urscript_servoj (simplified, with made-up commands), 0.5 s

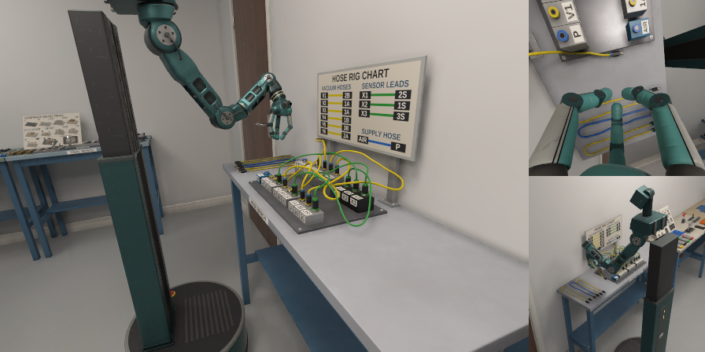R joints -16 28 99 -41 -109 -150, 491 28 1042, -21 -18 -96, -76 65 5, 18, tips 0 -17 152, 15 9 152, -15 9 152. Torso joints 789. Base. Camera 108 -1075 1230, 26 92 -30, 96 -29 -6
servoj([-0.2755, 0.4874, 1.7261, -0.7157, -1.9016, -2.6178])
rq_move(224)
set_thumb([0.000, -0.017, 0.152])
set_index([0.015, 0.009, 0.152])
set_middle([-0.015, 0.009, 0.152])
set_torso([0.789])
set_base([0.000, 0.000, 0.0000])

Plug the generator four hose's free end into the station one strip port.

servoj([-0.1696, 0.6543, 1.2099, -0.6441, -1.9021, -2.4296])
rq_move(223)
set_base([0.000, 0.000, 0.0004])
